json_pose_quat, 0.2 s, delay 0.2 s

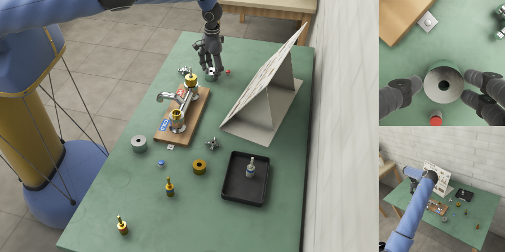R 817 155 46, 1 1 -100, -59 81 0, 53, tips 0 -38 176, 15 39 178, -15 37 178. Base. Camera 977 -978 894, -16 68 -72, 98 20 -3
{"arm": {"position": [0.817, 0.155, 0.046], "rotation": [0.004, -0.311, 0.950, 0.002], "gripper": 0.053, "thumb": [0.000, -0.038, 0.176], "index": [0.015, 0.039, 0.178], "middle": [-0.015, 0.037, 0.178]}, "base": [0.000, 0.000, 0.000]}

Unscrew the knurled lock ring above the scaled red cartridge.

{"arm": {"position": [0.808, 0.135, 0.133], "rotation": [0.000, -0.078, 0.997, 0.002], "gripper": 0.060, "thumb": [0.000, -0.042, 0.176], "index": [0.015, 0.041, 0.178], "middle": [-0.015, 0.041, 0.178]}}
